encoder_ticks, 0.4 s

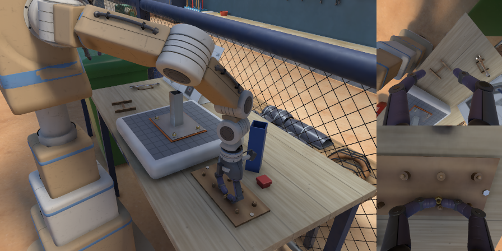R joints 79 65 -125 77 -45 4 -153, 310 -544 9, 0 0 -100, -20 -98 0, 8, tips 0 -14 129, 0 11 130. L joints 114 53 -104 134 -84 14 23, 293 310 252, 0 0 -100, 84 55 0, 57, tips 0 37 146, 0 -36 146. Torso joints 563. Base. Camera -156 -947 599, 54 68 -50, 78 -62 -1
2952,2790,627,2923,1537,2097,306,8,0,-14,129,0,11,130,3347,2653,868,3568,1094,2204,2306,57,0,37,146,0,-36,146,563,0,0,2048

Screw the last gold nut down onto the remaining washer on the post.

2967,2799,629,2936,1522,2093,305,0,0,-9,127,0,4,127,3347,2653,868,3568,1094,2204,2306,57,0,37,146,0,-37,146,563,0,0,2048
